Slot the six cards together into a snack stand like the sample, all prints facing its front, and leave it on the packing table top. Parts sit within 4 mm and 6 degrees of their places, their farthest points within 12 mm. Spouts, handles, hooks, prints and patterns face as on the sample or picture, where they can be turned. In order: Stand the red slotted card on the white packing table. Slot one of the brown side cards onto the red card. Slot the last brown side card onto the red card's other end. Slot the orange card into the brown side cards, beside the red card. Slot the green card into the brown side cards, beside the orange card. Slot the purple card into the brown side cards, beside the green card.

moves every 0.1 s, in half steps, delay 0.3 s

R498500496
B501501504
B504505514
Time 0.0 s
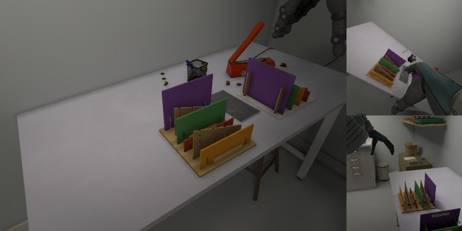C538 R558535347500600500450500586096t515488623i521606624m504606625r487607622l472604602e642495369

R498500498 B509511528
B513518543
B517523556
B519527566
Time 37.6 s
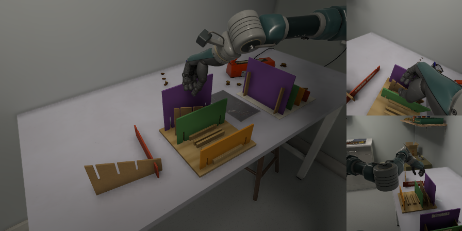C538 R512583390473595488447496585016t515531624i521562626m504562625r487563622l472565609e621540385

R562500564488496517500
R557500560488496517500
R549502553491496513500
R540500542493496511500
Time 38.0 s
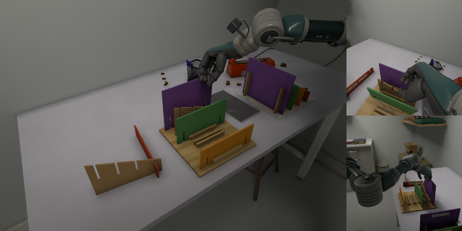C538 R523583403462590480446496584016t515531624i521562626m504562625r487563622l472565609e639546377

R528500527495498508500
R517500514
R508500505500500502500
hold
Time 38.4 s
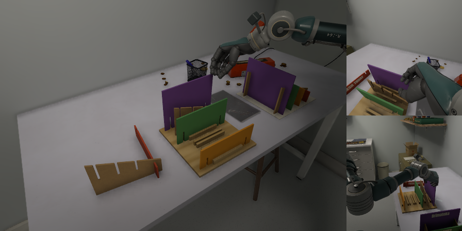C538 R533583414453584472444496583016t515531624i521562626m504562625r487563622l472565609e645550371

hold
hold
hold
R498516496
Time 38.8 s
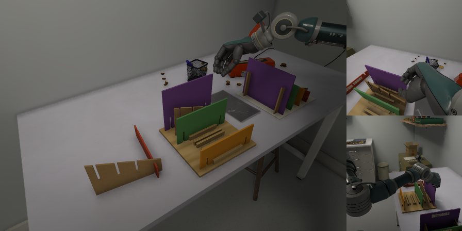C538 R537583418451582470444496582016t515531624i521562626m504562625r487563622l472565609e647551370

R498536496
R500558498e500502500
R500568498e494506503
R500576498e496502504
R500576496e491498507
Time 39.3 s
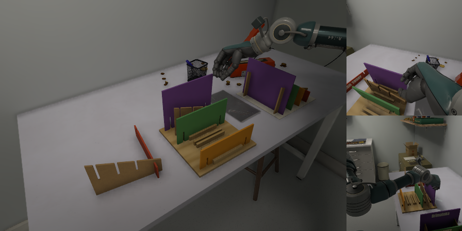C538 R536588417451582471443496582016t515531624i521562626m504562625r487563622l472565609e646551371

R500578496e487496511
R500574498
R500568498
R500556498
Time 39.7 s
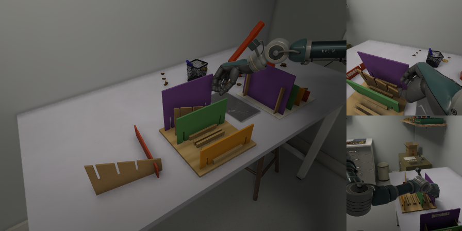C538 R536604418451582470444496582016t515531624i521562626m504562625r487563622l472565609e645551371

R500542496e481488514
R500530496
R500522496
R500514496
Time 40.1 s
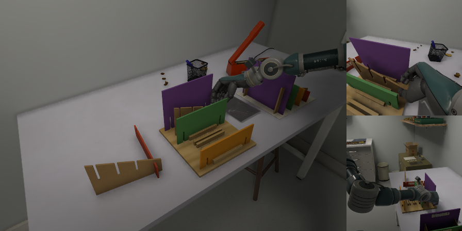C538 R536616418451582470444496582016t515531624i521562626m504562625r487563622l472565609e642549374

hold
hold
R498496496
Rt500504500i500494500m500495500r500495500l500494500
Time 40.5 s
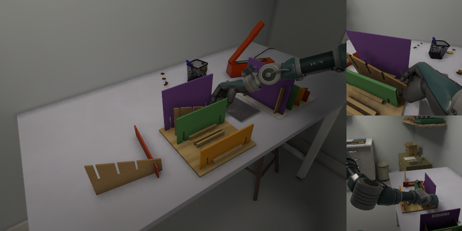C538 R537622418451582470444496582016t515531624i521562626m504562625r487563622l472565609e639548376

hold
Ri500494499m500495500r500495500l501494500
Rt500503500i500494499m500495500r500495500l501494500
Rt500503500i500495500m500495500r500495500l500494500
Rt500503500m500495500r500495500l500495500
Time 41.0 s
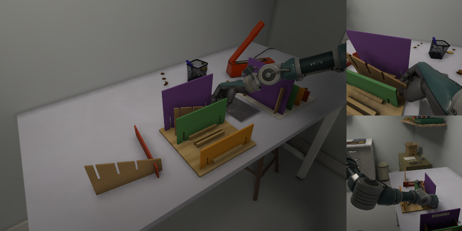C538 R536622418451582471444496583010t515533624i521558626m504559625r487559622l472561609e639548376

Rt500501500i500500499m500500499r500494500l500496500
Rt501503499i500499499
Rt501505499i500498499m500499500l500498500
Rm500498500r500497500l500497500
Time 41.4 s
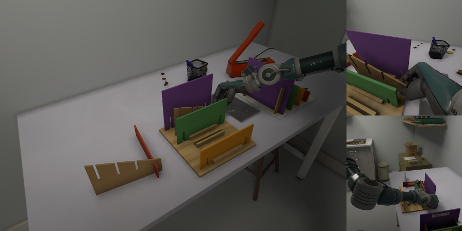C538 R536622418451582471444496583003t515535624i521554626m504554625r487554622l472555609e639548376

Rt500503499i500496499
Rt500503499
hold
Rt500504499
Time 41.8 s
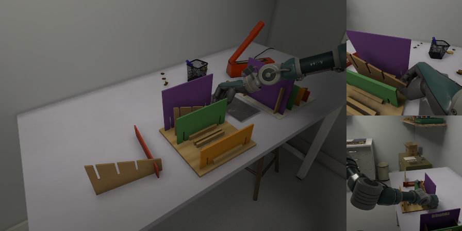C538 R536622418451582471444496583002t515537624i521554625m504553625r487549622l472551610e639548376

hold
R499496492
hold
hold
hold
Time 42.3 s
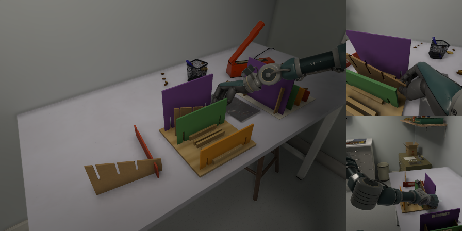C538 R536622418451582471444496583002t515536624i522553625m504553625r487547622l472549610e639548376

R504498498
R510498501
R519498508
R523496510
R521496510
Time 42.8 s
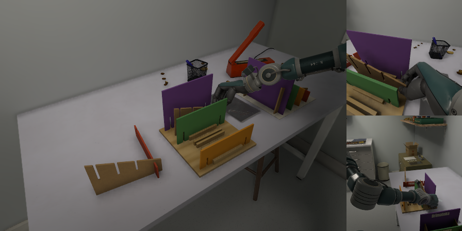C538 R536622418451582471444496583002t515536624i522553625m504553625r487547622l472549610e639548376

R516498505
R508498501
hold
hold
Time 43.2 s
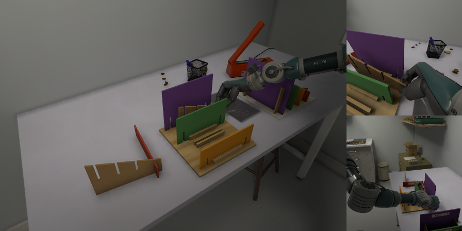C538 R541622420451582471444496583002t515536624i522553625m504553625r487547622l472549610e642550374

hold
hold
hold
R500496498
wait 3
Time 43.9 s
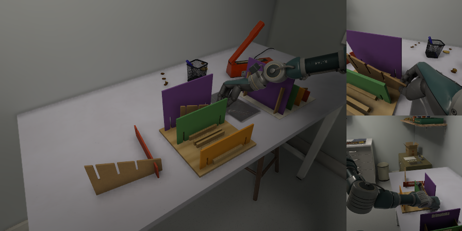C538 R542622421451582471444496583002t515536624i522553625m504553625r487547622l472549610e642550374

Rt500502500i500499500
Rt500501500i500499500m500499500
Rt500499500i500501500m500501500r500501500l500501500
Rt500498500i500502500m500502500r500502500l500502500
Rt500498500i500503500m500503500r500503500l500503500
Rt500497500i500503500m500504500r500504500l500504500
Rt500496500i500507500m500507500r500508500l500508500
Rt500498500m500506500r500512500l500511500
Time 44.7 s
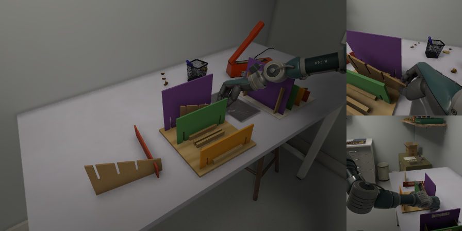C538 R542622421451582471444496583004t515535625i522554626m504554625r487548622l472550609e642550374

Rl500508500
Rr500507500l500507500
Ri499501500
hold
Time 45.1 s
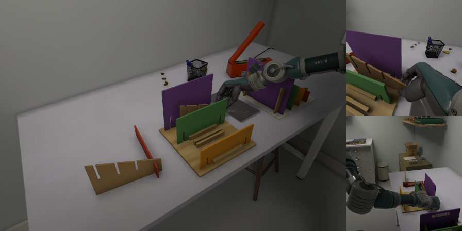C538 R542622421451582471444496583015t515531625i522560626m504561625r487556622l472558609e642550374

hold
hold
R500496496504498496500
R497496494507498491500
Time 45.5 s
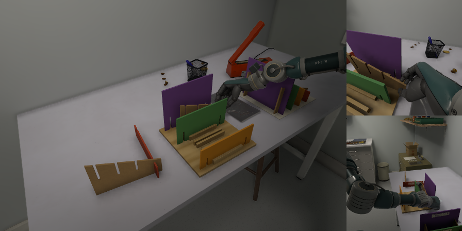C538 R542622421451582471444496583016t515531625i521562626m504562625r487563622l472565609e642550374

R493494491511496485500
R489492489516494479500
R489492489520492478500
R489492489520492478500
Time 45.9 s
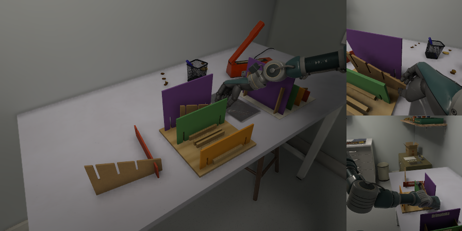C538 R542621421452583472443495582016t515531625i521563626m504562625r487563622l472565609e642549374

R493494491516494481500
R496496496511496487500
R498498496
hold
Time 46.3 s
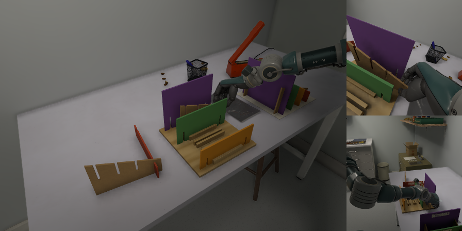C538 R540621420465592479439495579016t515531625i521563626m504562625r487563622l472565609e640546376

hold
Rt500504500i500496500m500497500r500497500l500496500
Rt500506500i500494500m500495500r500495500l500494500
R500498498t500506500i500494500m500495500r500495500l500494500
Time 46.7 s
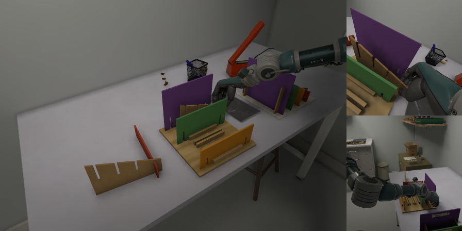C538 R540620420473595485436494577016t515531625i521563626m504562625r487563622l472565609e639546376

Rt500506500i500494500m500495500r500494500l501494500
Rt500505500i500494500m500495500r500494500l501494500
Rt500501500i500496500m500495500r500494500l500495500
Rt500504499i500496499m500500499r500494500l500495500
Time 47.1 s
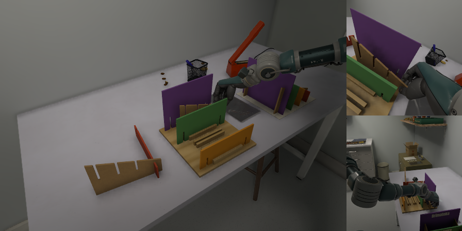C538 R540620420473595485436494577007t515536625i521558626m504558625r487559622l472560610e639546376

Rt501510497i500495498m500500499r500495500l500496500
Rt501515495i500493497m500499499
Rt502517494i499491496m500498499
Rt501515495
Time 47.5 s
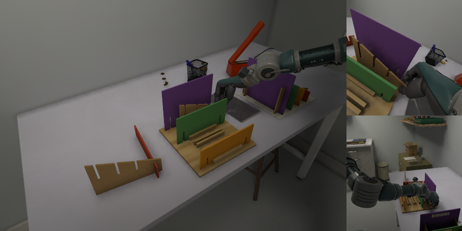C538 R540620420473595485436494577002t515537625i521555626m504554625r487551622l472553610e639546376

Rm500497499
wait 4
R500500498
hold
hold
R500492498
R500482498
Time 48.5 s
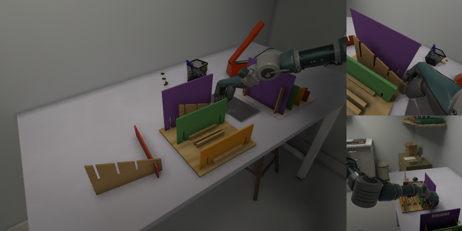C538 R540620420473595485436494577000t515539625i520555626m504554625r487549622l472550610e639546376

R500462496
R500446496
R498430496e517510488
R498422496
R500418496
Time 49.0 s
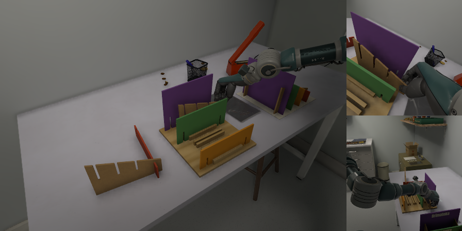C538 R540617420473595485436494577000t515539625i520555626m504554625r487549622l472550610e640546376

R500418496
R498418496
R492418495
R483418492
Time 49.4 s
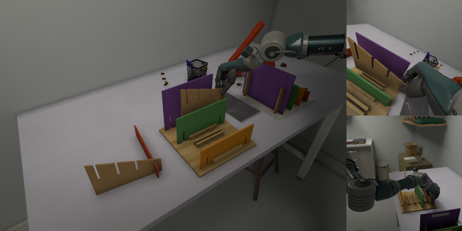C538 R540604420473595485436494577000t515540625i520555626m504554625r487549622l472550610e643547373

R469418485t501513495m501496498
R452418477500502500500
R438420472
R427430469502502500500
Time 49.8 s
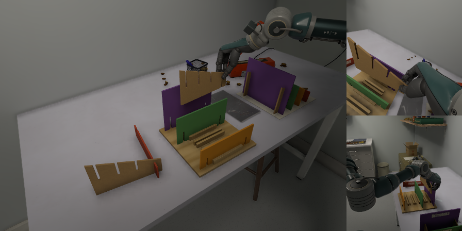C538 R539588420473595485436494577000t515540625i520555626m504554625r487549622l472550610e643547374

R419442466502502500500
R415462464502504500500
R415476464
R415490464502502502500
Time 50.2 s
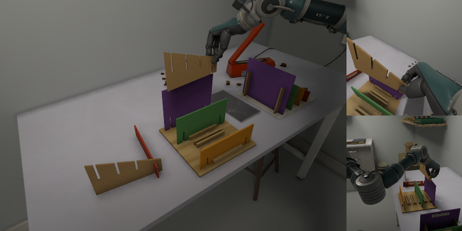C538 R527570415473595486437494578000t515539624i520555626m505554625r487549622l472550610e634543380

R415496464502502502500e428476519
R415500464502504502500e430472516
R417502464
R417512464
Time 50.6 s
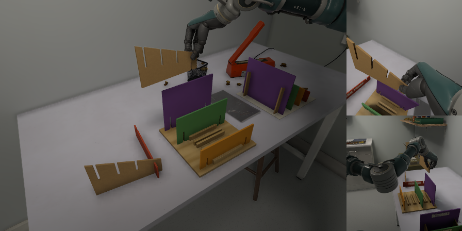C538 R511565409473595487439493579000t515539624i520555626m505554625r487549622l472550610e619539386

R417526462502502500500
R415542464502504500500
R417556464502504502500i500491497m500495497
R421568467
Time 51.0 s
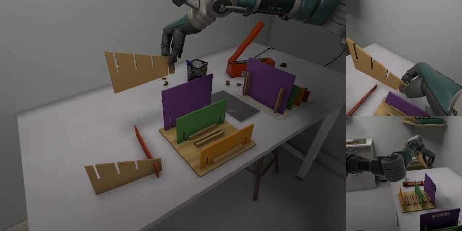C538 R492566402472595488440492580000t515539624i520555626m505554625r487549622l472550610e603533389

R429576469502502502500
R442580473
R458580478502502500500
R473576487
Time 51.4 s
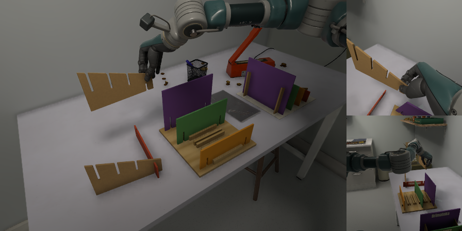C538 R474577395471595489442491581000t515539624i521555626m505554625r487549622l472550610e587533389

R485574493
R496566496
R500554496
R502536496
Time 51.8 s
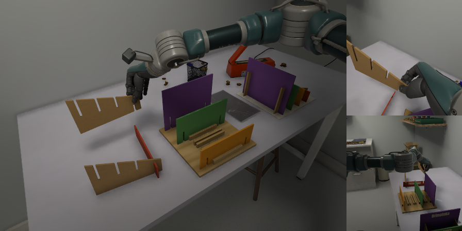C538 R465593391471595490443491581000t515539624i521555626m504554625r487549622l472550610e575538388

R500522496
R500508498
R500502498
hold
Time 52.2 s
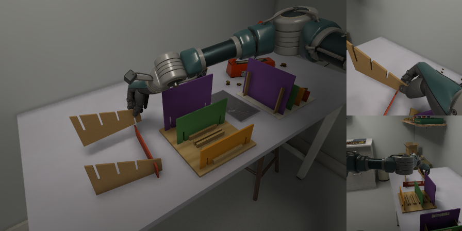C538 R464605391471595490443491581000t515539624i521555626m504554625r487549622l472550610e573543388

Rt502513496i499492497
hold
hold
R504500496498508504500
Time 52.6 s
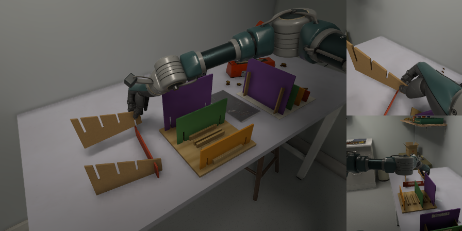C538 R464607391471595490443491581000t515539624i521555626m504554625r487549622l472550610e573544388

R505504494495514506500e500498500
R507512495495516506500
R505512494498516504500
R505510494498510502500
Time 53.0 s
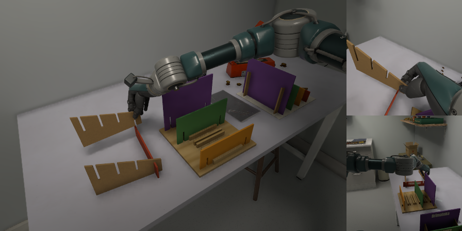C538 R464607391469595490446491583000t515539625i521555626m504554624r487549622l472550610e573544388

R502502496500504502500
hold
hold
hold
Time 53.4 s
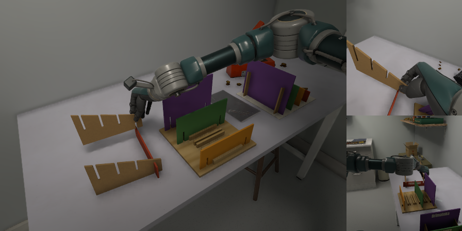C538 R465609390466594491453492588000t515539625i521555626m504554624r487549622l472550610e572545387

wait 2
R500500496498498500500
R500502498498496500500
R500504498
R502506498
R500508496
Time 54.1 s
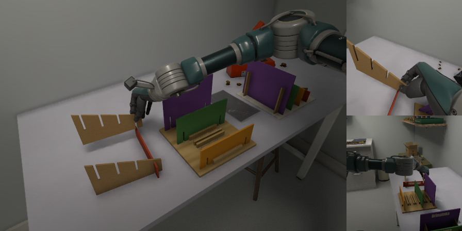C538 R465609390466594491453492588000t515539625i521555626m504554624r487549622l472550610e573545387

R500510498
R500512498
R502514498
hold
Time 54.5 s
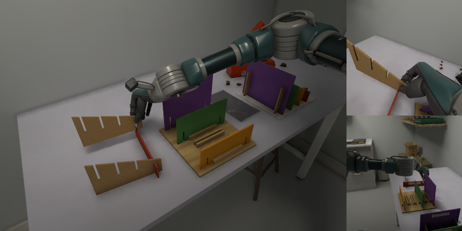C538 R465611390466594490452492587000t515539625i521555626m504554624r487549622l472550610e573546387

hold
hold
hold
hold
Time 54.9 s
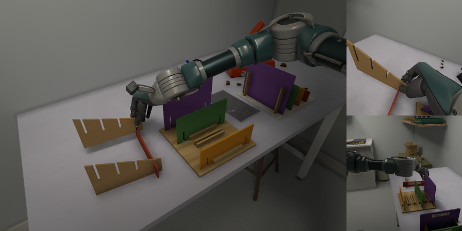C538 R465613390466593490452492587000t515539625i521555626m504554624r487549622l472550610e572547387

R500512498498498500500
R500522498496496498500
R500526498
R500522498
R500516498
R500512496
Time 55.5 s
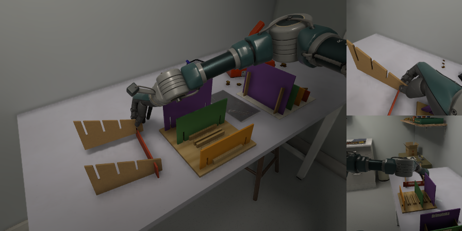C538 R465614390466593489451493587000t515539625i521555626m504554624r487549622l472550610e572547387

R500508496
hold
R500502498
hold
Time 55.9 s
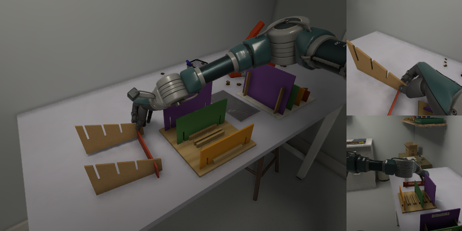C538 R465619390467594487450494587000t515539625i521555626m504554624r487549622l472550610e572549387

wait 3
Rt501507498i500496499m500498499
Rt500501500i500499500m500499500
Rt500499500i500501500m500501500r500501500l500501500
Rt500498500i500501500m500502500r500502500l500502500
Rt500497500i500502500m500502500r500503500l500503500
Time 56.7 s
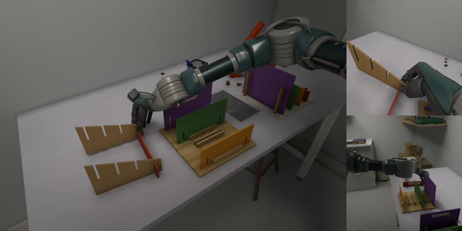C538 R465619390467594487450494587000t515539625i521555626m504554624r487549622l472550610e571549387

Rt500496500i500502500m500503500r500504500l500504500
Rt500492500i500505499m500506500r500510500l500508500
Ri500504499m500504500r500510500l500510500
Rt499492500i500502499
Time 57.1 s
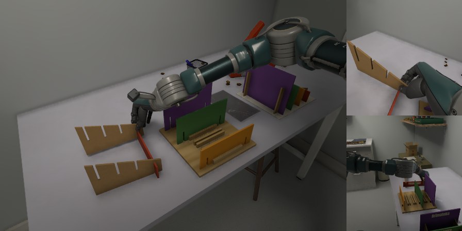C538 R465619390467594487450494587003t515538625i521557627m504556625r487550622l472552610e571549387

hold
Rt498495501m500500501
R500496498t498496501
R496486498
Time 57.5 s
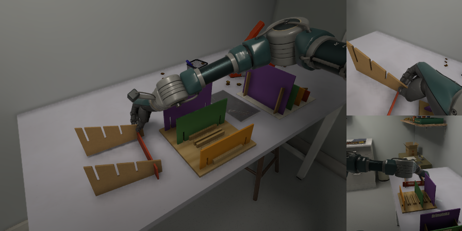C538 R464619390467594487450494587013t516533624i521561625m504561625r487560622l472562610e571549387

R490474497
R486464497t500505500i500495500m500494500r500494500l500494500
R486464495t501507500
R490472497i500495500m500494500r500494500l500494500
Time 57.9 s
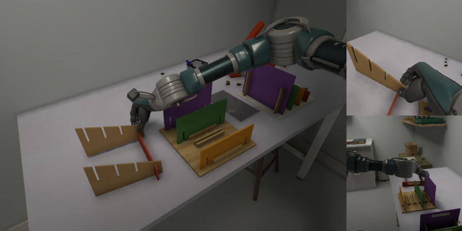C538 R464619390468594487450495587017t515529625i521561625m504561626r487561622l472563610e571549387

Rt500506500i500495500m500494500r500494500l500494500
R500502498t500506500i500495500
R500518498t500506500i500495500
R500526498t500506500
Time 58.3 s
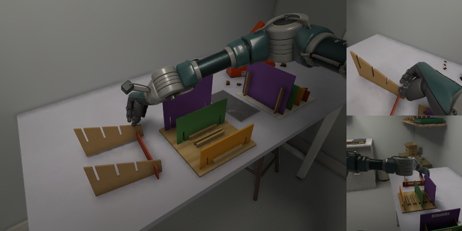C538 R462612390467594487450494587006t515534625i521556625m504555626r487556622l472558610e570547387

R502528498t500505498i500496499m500498499
R502524498t500508497i499494498m500497499
R502520498t501509496i499493497m500497498
R500512498t500505498i499495498m500497499r500496500l500496500
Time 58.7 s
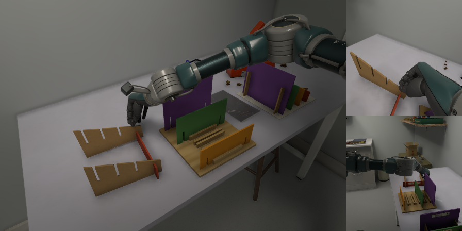C538 R461615390467594487450494587000t515541625i521552626m504551626r487551622l472553610e569548386

R502512498t500506498i499494498m500497499
Rt500505498i500494498
Ri500494498m500497499
hold
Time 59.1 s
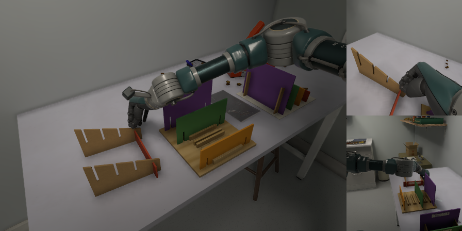C538 R461617390467593487450494587000t516543624i521552626m504549625r487551622l472552610e569549386

Ri499495498
R502510496
hold
Ri499494498
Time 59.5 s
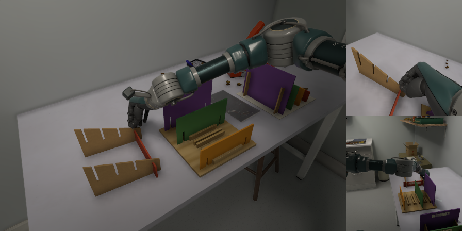C538 R461618390467593487450494587000t516543623i522552626m504548625r487547622l472549610e569549386

R502504496t500505499
R502492496
R498470496
R491438491500500498500t500505498m500501499r500504500l501503500
R475416484503502494500t500504499i500496499m500502500r500505500l500504500
R454414474505502488500t500498500i500503500m500507501r500508500l499506500e445456483
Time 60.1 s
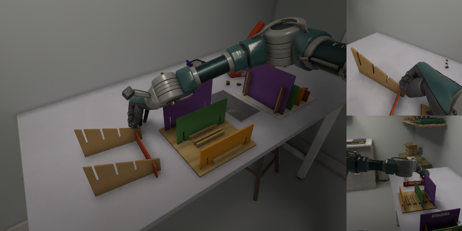C538 R461617390467594487450494587000t515543624i521552626m504548625r487547622l472549610e569549386

R431432463508502483500t500491500i500509500m500508500r500511500l499510500e411458464
R412456456508502479500t500489500i500509500m500508500r500511500l499511500
R402480451508504475500i500509500m500508500l500506500
R398490450508504475500i500505499m500506500l501505500
